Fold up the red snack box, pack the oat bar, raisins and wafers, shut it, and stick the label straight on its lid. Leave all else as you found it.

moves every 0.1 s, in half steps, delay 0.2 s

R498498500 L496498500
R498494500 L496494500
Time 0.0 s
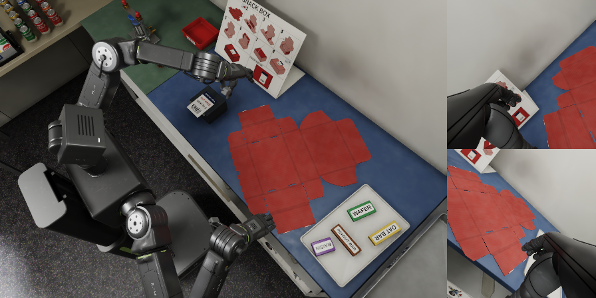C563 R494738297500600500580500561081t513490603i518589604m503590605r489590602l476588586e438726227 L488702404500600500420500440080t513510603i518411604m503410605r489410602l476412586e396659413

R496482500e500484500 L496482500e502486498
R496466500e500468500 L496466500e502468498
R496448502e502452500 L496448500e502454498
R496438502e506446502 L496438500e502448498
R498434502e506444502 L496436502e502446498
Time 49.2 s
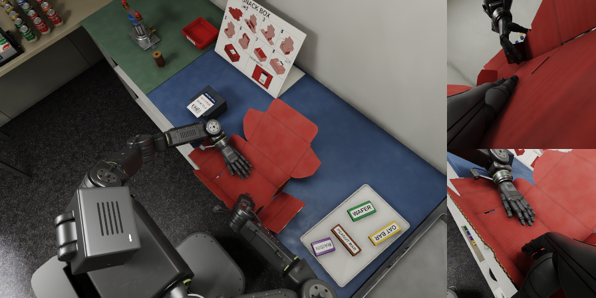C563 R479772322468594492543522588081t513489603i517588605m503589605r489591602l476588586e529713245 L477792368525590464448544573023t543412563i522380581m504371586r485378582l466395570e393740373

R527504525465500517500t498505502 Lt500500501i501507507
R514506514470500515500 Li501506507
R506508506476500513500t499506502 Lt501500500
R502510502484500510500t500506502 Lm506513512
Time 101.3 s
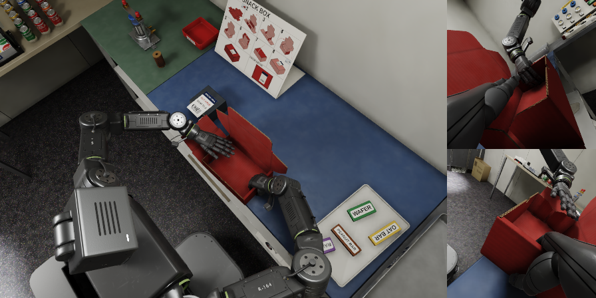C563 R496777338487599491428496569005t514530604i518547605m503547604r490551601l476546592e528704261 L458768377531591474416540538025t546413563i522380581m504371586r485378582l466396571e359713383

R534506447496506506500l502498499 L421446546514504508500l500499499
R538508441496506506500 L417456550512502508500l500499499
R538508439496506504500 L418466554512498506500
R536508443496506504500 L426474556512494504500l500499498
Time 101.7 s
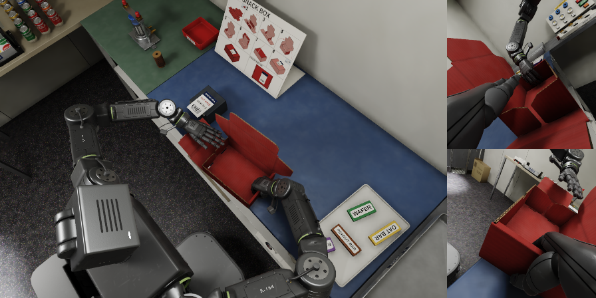C563 R499777334486599491428496570005t513530604i518548605m503548605r490551601l475549593e529703257 L448757384527594479416534543025t546413563i522380581m504371586r485378582l467397572e351702383

R527508455 L443480546510494502500
R521508467t503514495i499495498l501495498e505496480 L461486533508496502500
R513508478e502496492 L477492517l500499499
Re500500496
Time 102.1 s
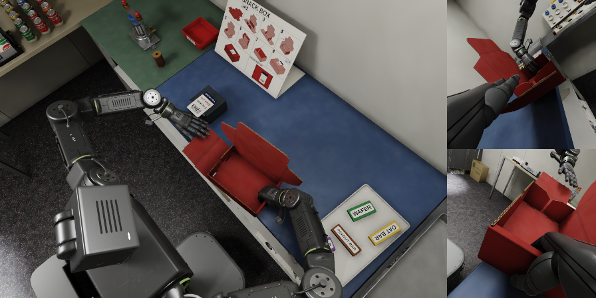C563 R504777326485598491430496571005t512530604i518547605m503549605r490551601l476549593e531703249 L435752393525596486414529543025t546413563i522380581m504371586r485378582l467397572e344692380

hold
Ll499499498
hold
hold
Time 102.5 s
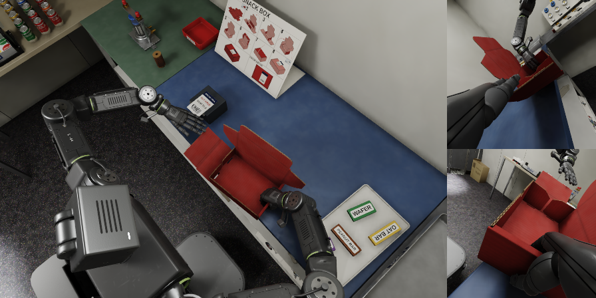C563 R506777324485598491430496571006t512530604i517547605m503549605r490551601l475549592e531702247 L432751396524596488414527543025t546413563i522380581m504371586r485378582l467396571e343690379

Ll500499499
Rt504514495i500496498l501495499 Ll500499499
L500498494
Ll500499499
hold
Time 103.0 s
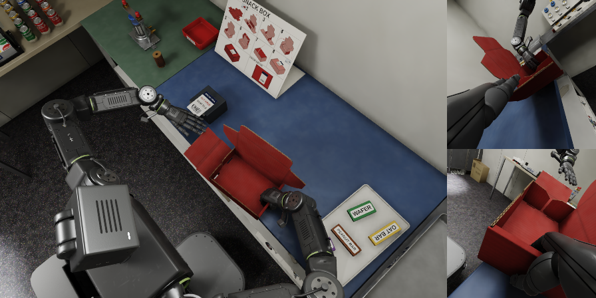C563 R506777324485598491430496571006t512530604i517547605m503549605r490551601l475549592e531702247 L432751396524596488414527543025t546413563i522380581m504371586r485378582l466396571e343690379

hold
hold
R504504490498498502500t502507498i500498499m500497499l501497499
R504500490498494500500t499500500i500501500m500499500l500501500
R504496490496490492500t500499500m500501500r500501500
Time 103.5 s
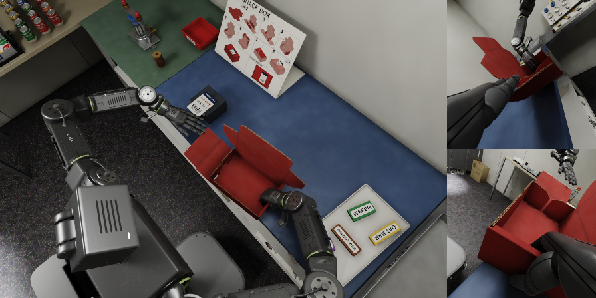C563 R506777324485598491430496571006t512530604i517547605m503549605r490551601l475550593e531702247 L432751395524596488414527543025t546413563i522380581m504371586r485378582l466396570e343689379

R504490492497490482500t500499500i500502500m500502500r500502500l500502500
R504488496497492470500t501498500i500502500m500503500r500503500l500502500
R504488500499494462500t500498499i500503500m500503500r500504500l500503500
R502490502501496464500t500492500i500508500m500508500r500509500l501507499
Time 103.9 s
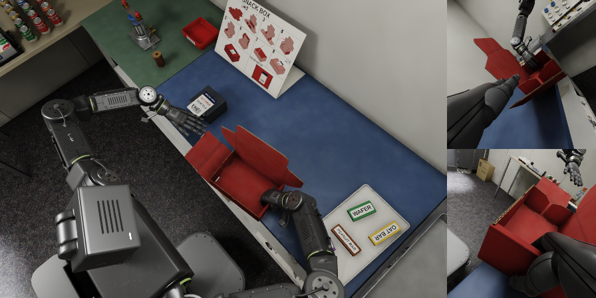C563 R507776323489599489426500568010t512527605i517549605m503550605r490552601l475551593e532700248 L433751395524596488414527543025t546413563i522380581m504371586r485378582l466396570e343689379

R502492502501498472500t500487500i500514501m500513500r500510501l501512499
Rt500484500i500518501m500516500r500515501l501516500
Rt500485500i500515500m500514500r500513501l501514500
Rr500509500
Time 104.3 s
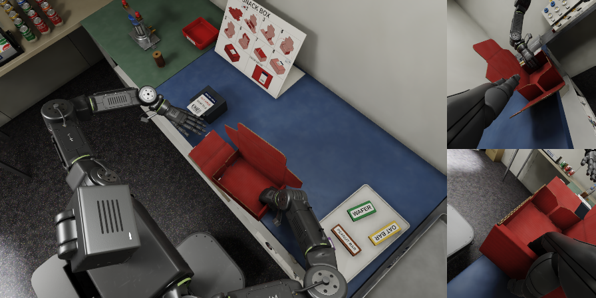C563 R508775324509599488426514566026t512520604i517558605m503559605r490561602l476559592e532693251 L432751395524596488414527543025t546413563i522380581m504371586r485378582l466396570e343689379

Rr500503499
Rl500502500
Rl500502500
R500508498e498502508
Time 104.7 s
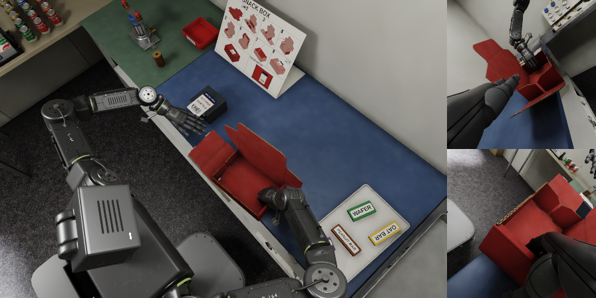C563 R508775324512599488426517566055t512505605i517573605m503572605r490573602l477573592e532692251 L432751395524596488414527543025t546413563i522380581m504371586r485378582l466396570e343689379

R500518496e498506510
R498522496
R498518496
R500514496500500498500
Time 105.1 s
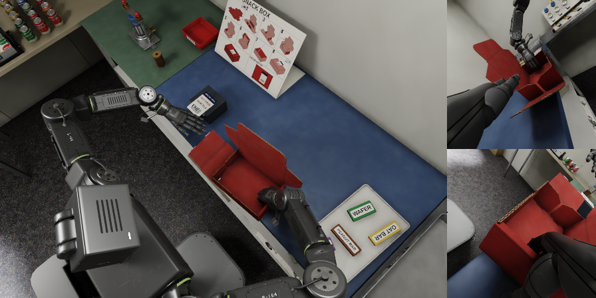C563 R508776324512599489426517566055t512505604i517573605m503572605r490573602l477574592e532692252 L432751395524596488414527543025t546413563i522380581m504371586r485378582l466396570e343689379

Ri500502501m501503501
hold
Ri500503501m501504501
Ri500504501
hold
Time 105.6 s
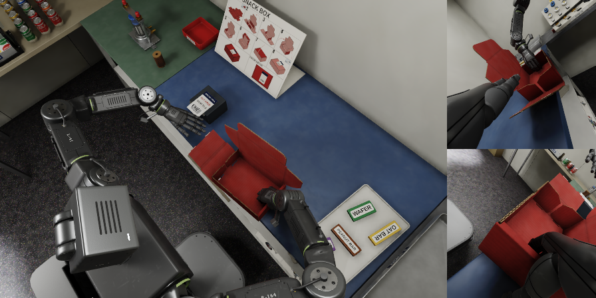C563 R508776324511599490426515566054t512505604i517571605m503571605r490573602l477574592e532692252 L432751395524596488414527543025t546413563i522380581m504371586r485378582l466396570e343689379

Ri500505500m500504500 Lt503501500i500501501m500501500l500500499
Lt516515509i499505506m500504504r500502502
Ri500506500 Lt518539524i497517516m500517513r501508508l501502503
Lt500563536i496523518m500530517r503518515l504506507
Ri500506500 Lt464575533i497523515m500527512r503524516l508512511
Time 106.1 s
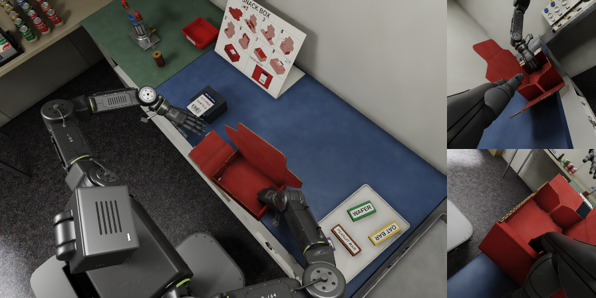C563 R508776324511599490426515566055t512505604i518571605m504573605r490573602l477574592e532693252 L432751395524596488414527543030t557421568i522383585m504374589r485380583l467397572e343689379

Ri500507500m499503501 Lt453559517m500520506r503517510l508513511
Lt461536503i499508503m500511502r501512505
Lt485517497r501507503
Ri501508500m499502501 Lt495507498i500502501
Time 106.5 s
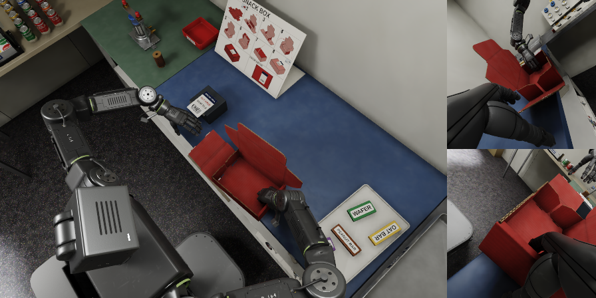C563 R508776324511599490426515566055t512505604i517571606m504574605r490573602l477574592e532693252 L432751395524596488414527543080t525500606i518408603m504407604r489404600l475410584e343689379

Ri501508499 Lt496502499
Lr500501500
Ri501509499 Lt498500500
L498500496500498500500t499492501i500503501m500504500r500504500l501502502
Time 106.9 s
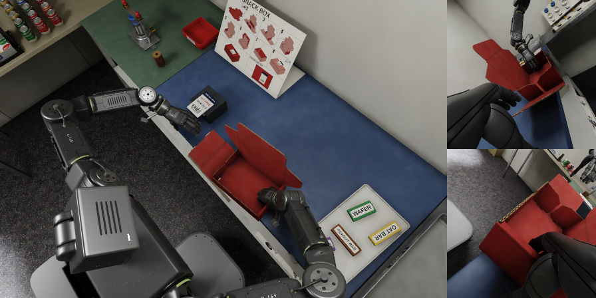C563 R508776324511599490426515566055t512505604i517572605m504574605r490573602l477574592e532693252 L432751395524596488414527543080t514510603i518411604m504410605r490409602l476412585e343689379

L492506490500494498500t500490501i500508501m500510500r500509500l501506504
L487518482498490498500t500492501i500512501m500512501r500511500l501509504
Rm499502501 L485544474498488496500t500494500i500505500m499506500r500505500l500505503
Ri501505500 L489572468496488494500i500503500m499504500r500504500l500501501
L503588470496494492500t500495500m500501500r500503500l500502501
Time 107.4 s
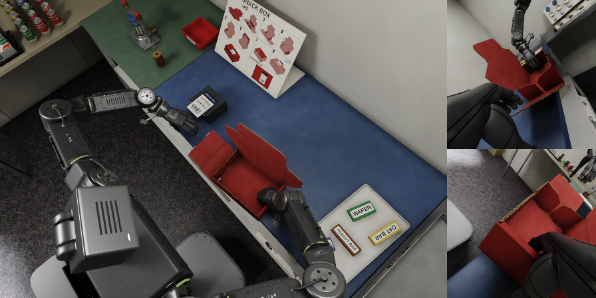C563 R508776324511599490426515566057t512505604i518575605m504573605r490573602l477574592e532693252 L431752394525596488413528541069t513501604i518420606m504419605r490418602l477418589e342688379

Ri501501501 L521580469496504492500t500490500i500505500m500503500
Ri501499501m499502501 L541530463498512492500t500501500i500501500m500501500
L555478458498520494500t500503500
Ri500498501m499502501 L561446460496530494500
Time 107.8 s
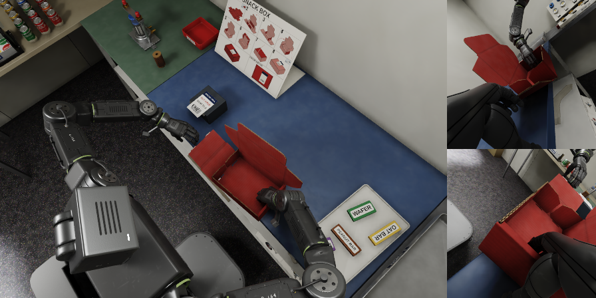C563 R508776324511599490426515566058t512505604i518578605m503573605r490573602l477574592e532693252 L431764389530595487413533537058t513495604i518424606m503423605r490423602l477422591e343692379

Ri500497501m499502501 L563438462496538494500
L567440460496538494500
Ri500496500 L571444454496532496500e553536524
Ri500495500m500502501 L574454446498520496500
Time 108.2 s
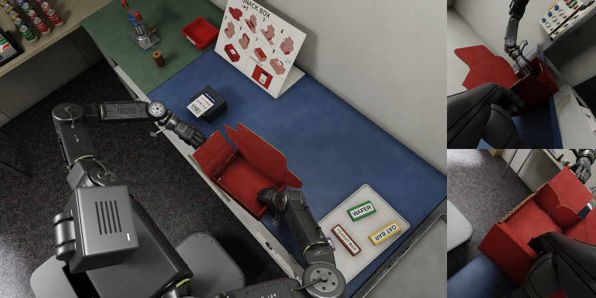C563 R508776324511599490426515566058t512505604i518577606m503573606r490573602l477574592e532693252 L441759383531593481421537549061t513497604i518424606m503424605r490423602l477423591e347698381

Ri500495500 L572464442500512498500
Ri500494500 L566476440
Ri500494500 L562488442500504500500
Ri500493501m500503501 L558500444
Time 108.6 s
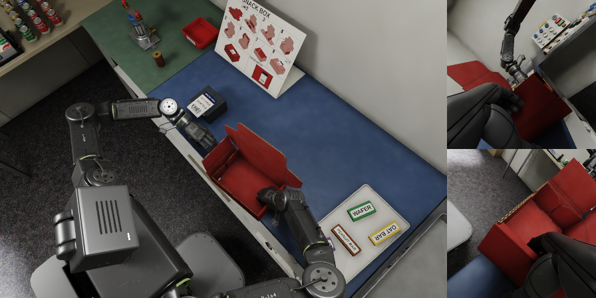C563 R508776324511599490426515566057t512505604i518576605m503572606r490573602l477574592e532693252 L452752375530592475429539559061t513497604i518424606m503424605r490423602l477423591e355703385

Ri500493501 L558510446m500499500
Ri500493501m500504501 L553524450
Ri500492500 L549538453
L539548461i500497499
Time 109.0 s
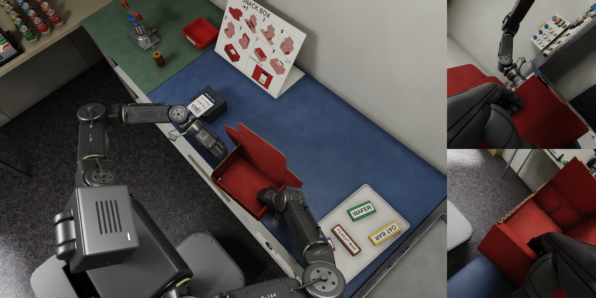C563 R508776324511599490426515566056t512505604i518576605m503572606r490573602l477574592e532693252 L462751366529592474430539560060t513497604i518424606m503424605r490423602l477423591e362708387

Ri500491500 L531554467i500496499e534530499
Rm500504500 L523548477i500496499
Rm501505500 L514536484i500499500
L508522492i500501500
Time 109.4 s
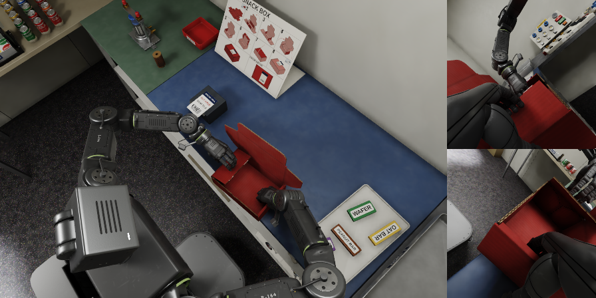C563 R508776324511599490426515566056t512505604i518574605m503572605r490573602l477574592e532693252 L469758359529592474430539560060t513497604i518424605m503424605r490423602l477423591e369714387

hold
Rm500504501
Ri499496501
Ri499497501
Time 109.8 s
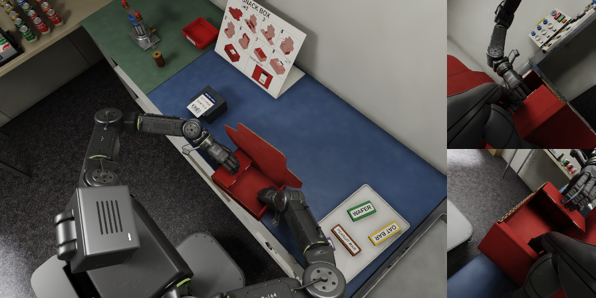C563 R508776324511599490427515566055t512505604i518571605m504573605r490573602l477574592e532693252 L471762358530592474430539560062t513498604i518423605m503423605r490423602l477423591e371716386

Ri499498501 Lt500499500i500502500l500501500
Ri500499500 L500506498502500502500t500495500i500507500m500505500r500504500l500505501
L500516500504502506500t500499500l500505500
Ri499500500 L500528500506504512500i500507500r500504500l499502500
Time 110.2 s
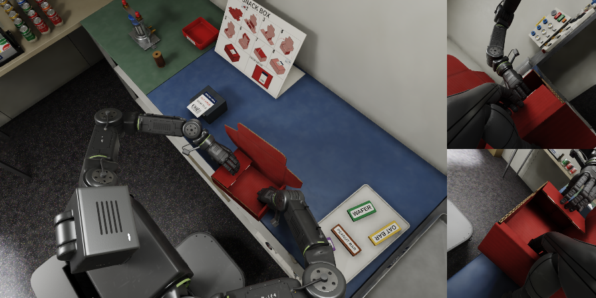C563 R508776324511599490427515566054t512505604i517570606m503574605r490573602l477574592e532693252 L471763358530592474430539560061t513497604i518425605m503423605r490423602l478425592e371716386

L500538502507506518500i500506500m500505500r500505500l499499499
Ri500501500 L500538502507506520500t501491500i500504500m500501500r500506500l499500498
Rm501503502 L498534504507506522500
Ri500502500m501502502 L496528506507506524500t500490500i500504500m500501500r500504500l499502498
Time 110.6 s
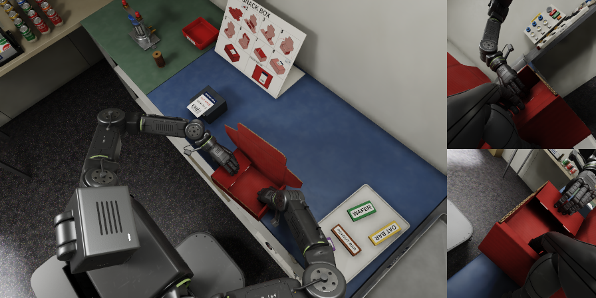C563 R508776324511599490426515566055t512505604i517570605m503574605r490573602l477574592e532693252 L470767358523595477429532563054t512496604i518431605m503429605r490430602l478432593e373717387

L498524506507506524500i500506500m500503500r500501500l500502499
Ri500503500 L496522504507504526500t500495500i500507500m500504500r500502500l500503500
L494520504507504526500t500495500i500506500m500504500r500502500l500503500
Ri499504500 L490520502505502526500t500494499m500504500r500501500l500504500
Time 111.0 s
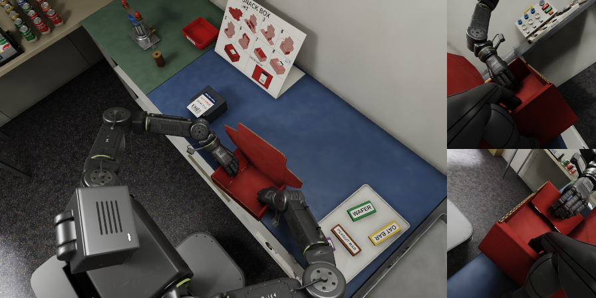C563 R508776324512599490426515566055t512505604i518570605m504574605r490573602l477574592e532693252 L469772359509597480428521566042t513487604i518435605m503430605r490433602l477434591e378717387

Ri499504500 L488518502505502526500t500494499i500505500m500504500r500501500l500504500
Ri499505500m500501502 L488514502505502522500t500494499i500506500m500504500r500501500l500504500
Lt500494499i500507499m500504499l500503500
Ri500505500 L494504500502500508500t500493499i500507499m500504499r500502500l500503500
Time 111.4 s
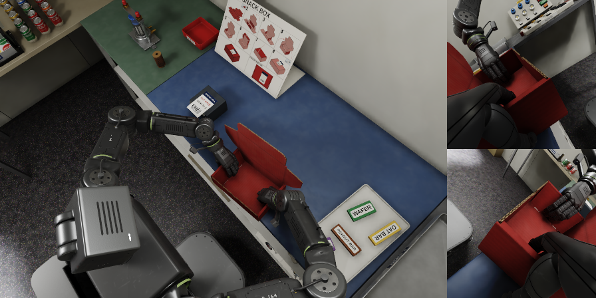C563 R508776324511599491426515566055t512505604i518571605m504574605r490573602l477574592e532693252 L467775360494598482427508568031t513480604i518438605m503435605r490435602l477439591e382717388

Rm500500502 Lt500493499i500509499m500504500l500501500
Ri500505500 Lt501493499i500510499m500504500r500502500
Lt501492498i500511498m500505499r500502499
R498500500500500500500m500499502 L500500500500500500500t501491498r500502499
Lt501490497i500512497r500502500l500501500
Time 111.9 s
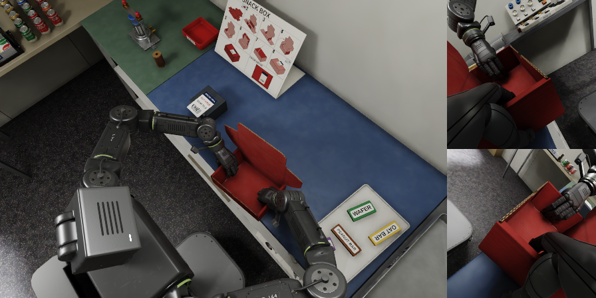C563 R508776324511599491426515566056t512505604i517572605m504575605r490573602l477574592e532693252 L467775360490598483427504568024t513475603i518440606m503438605r490437602l477440591e384716388

Rm500499502 Lt501489496m501505499
Ri500498500m499499501 Lt501487496i499512497l500502500
R500502498i500497500 Lt501484495i499514497m500507499r500502500
R500506496496500498500i500497500m500499500 L496502498t502483495
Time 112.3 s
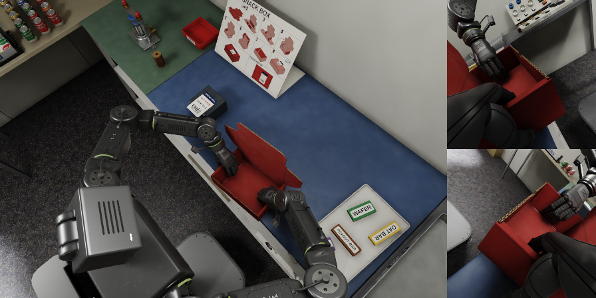C563 R508776324511599491426514566058t512505604i517577605m504574607r490573602l477574592e532693251 L467775360490598483427504568023t513476603i518441605m503439605r490438602l477441592e384716388

R504514492494500496500m500499499 L494504498t502481493i500515496r500502500
R504518490492500494500m500498499 L492506500502502500500t502480493r500502500
R504518490 L492504500t502479492i500516496m500507498r500503499
L492504500
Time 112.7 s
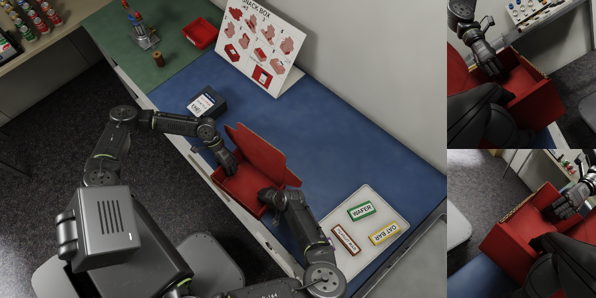C563 R508776324512599490426515566057t512505604i517574605m503576605r490573602l477574592e532693252 L467775360490598483427504568022t513476603i518441606m503440605r490439602l477442592e384716388

Rm500495501 L492500500t502478491i499518494m501508497l500502500
Ri501498500m501494501 L494498502
L494496502t503478491i499519494m501508498l501502500
Rm501493501 L496492500t503477490i500519494m500509498r500502500l501502500
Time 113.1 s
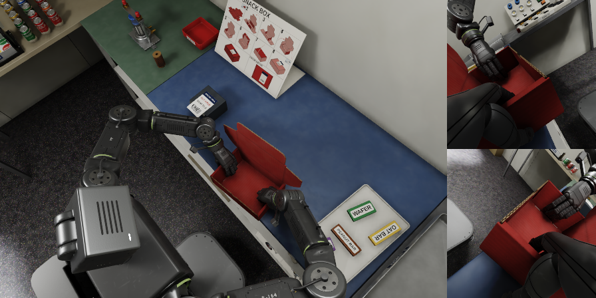C563 R508776324512599490426516566058t512505604i517574605m503576605r490573602l477574592e532692252 L466775360490598484427504568019t513473603i517442605m503441605r490440602l476442592e383716388

Rm500493501 Lt503477490i500519494r500503500
Rm500493501 L500490498t503476488i500520493m500509497
Ri500498501 L500490500t503476488i499519493r500503500l500501500
Lt503475488r500503500
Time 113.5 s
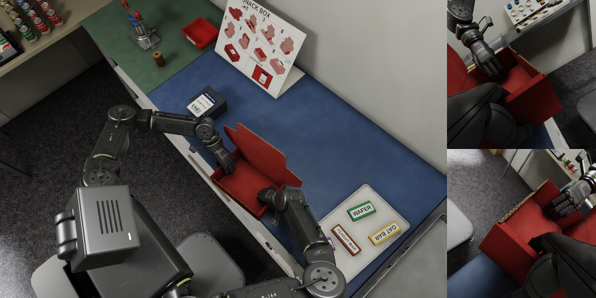C563 R508776324512599490427516566055t512505604i518574605m504572605r490573602l477574592e532693252 L465775361490598484427503569010t513469602i517447605m503446604r490443601l477445592e383716388

Rm500499501 Lt503475487i500516494m500505499l500501500
Rm500502500 Lt504475487i501517494r500503499l500501500
Ri500497501m500504500 Lm500506499
Rm500505500 Lt503474486i499517493r500502500l500501500
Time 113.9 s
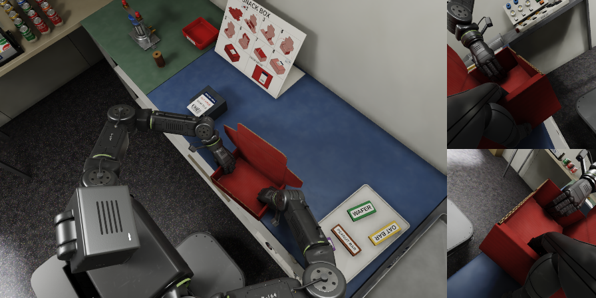C563 R508776324512599490427516566054t512505604i518574605m504569606r490573602l477574592e532693252 L465774361489598485428503569004t513467602i518451604m503450603r490447601l477446592e383715389

Lt503473486i499517493m501507498l500501500
Rt500502500i500496501m500499500r500498500l500500499 Lt503475487r500501500
R502516492496500498500t500505500i500494500m500495500r500495500l500497500 L502498498t502480491i500513495m500505498r500501500l500501500
R500514492496500502500r500495500l500497500 L502502498t502485494i504511496m500503498
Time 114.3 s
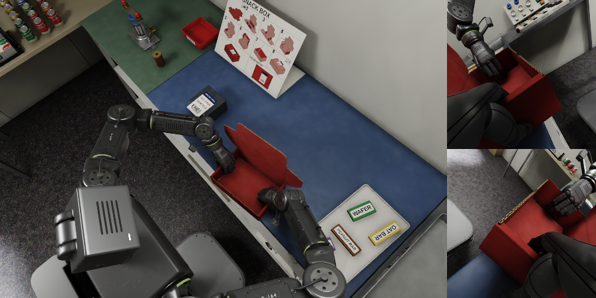C563 R508776324512599490427516566055t512505604i517574605m504571605r490573602l477574592e532693252 L465774361490598485427503569004t513467603i514451605m504451604r490449601l477447592e383715389

R500510490496502512500t500505500m500495500r500495500l499499499 L502508498t501488496i503510497m500502499r500500501
R500502488495502522500t500505500i501493501m500495500r500495500l499502499 L500514498t500490496i501508497
R500494488497504530500m500495500r500495500l499503498 L500520496t500491497i500507498m500502500
R498486488499504534500t500504500i500495500m500495500r500495500l499506498 L498524496t500492497i500506498r500501500
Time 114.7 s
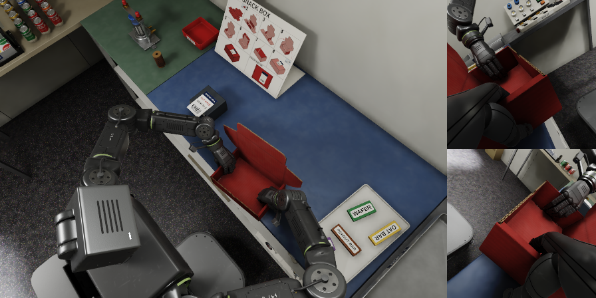C563 R508776324507599489426513566045t512511605i517571605m504565605r490567602l478568593e532694251 L465775361490598484427503569005t513469604i518451605m503451604r490449602l477448592e383716388

R496488492499504530500t500504500i500495500m500495500r500495500l499507498 L498530496t499492498i499505499m500501500
R498494496499504522500t500504500i500495500m500495500r500496500l499507498 L498536496t499493498i499504499
Rt500504500i500495500m500495500r500496500 L496538498t500492498i499505498
R500504500t500504500i500494500m500495500r500496500 L496538498
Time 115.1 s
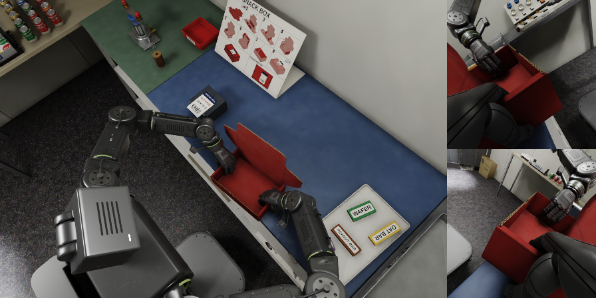C563 R507775322489599488427500568033t512515605i518564606m504559605r490561602l478571593e532699247 L466776361491598485427504569006t513470604i518453605m503451604r490450602l476448592e383716388

R502504502500500502500t500504500i500494500m500495500r500496500
Rt500504500i500494500m500495500r500496500 Li500504499
Rt500505500i500494500m500495500r500496500 Lt499491497
R500500502t500505500i500494500m500495500r500496500 Lm500499500
